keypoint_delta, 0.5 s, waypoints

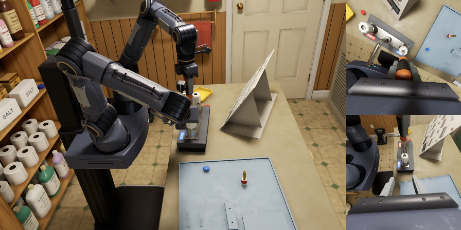R -19 583 810, 6 71 70, 100 0 -9, 48. L 9 568 1000, 0 100 0, 30 0 -95, 29. Base. Camera 867, -6 57 82, 100 10 0

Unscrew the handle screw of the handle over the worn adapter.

R500500500 L497505499476501530527501470 B500500500
